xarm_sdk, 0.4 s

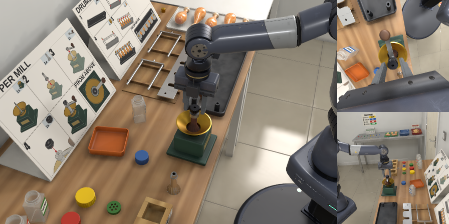R 380 -308 169, 0 0 -100, -52 85 0, 38. Camera 975 278 976, -46 -54 -70, -76 64 0
arm.set_servo_cartesian([380.5, -308.3, 169.1, -179.8, -0.1, -148.7])
arm.set_gripper_position(296)

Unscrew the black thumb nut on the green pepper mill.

arm.set_servo_cartesian([380.1, -308.0, 169.4, -179.8, -0.2, -157.5])
arm.set_gripper_position(0)
